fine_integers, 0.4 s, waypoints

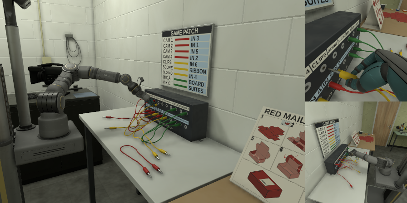R 596 -45 148, 64 8 -76, -1 -99 -11, 3, tips 14 28 105, 13 50 105, 5 38 53. Base. Camera -21 -1065 459, 50 83 -24, 86 -51 1
59622,-4513,14786,-28557,690,-10309,348,1353,2793,10476,1304,5035,10545,522,3766,5275,0,0,0

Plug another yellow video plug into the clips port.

60035,-4361,14914,-28852,733,-9516,0,1472,3866,10088,1498,3940,10184,519,3771,5270,2,0,0
